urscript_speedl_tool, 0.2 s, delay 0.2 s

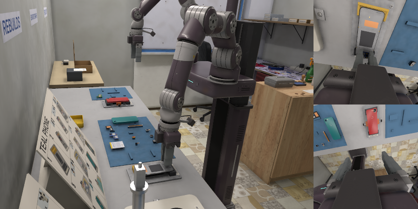R -99 250 1360, 0 100 0, -32 0 95, 94. L 64 487 749, 0 100 -1, -32 1 95, 18. Base. Camera 534, 2 35 94, 100 -6 0

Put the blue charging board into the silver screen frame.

speedl(in_tool([0.000, 0.000, 0.000, 0.00, 0.00, 0.00]), a=5) # right
rq_move(0) # right
speedl(in_tool([0.008, 0.000, 0.040, 0.00, 0.00, 0.00]), a=5) # left
rq_move(213) # left
set_base([0.000, 0.000, 0.00])
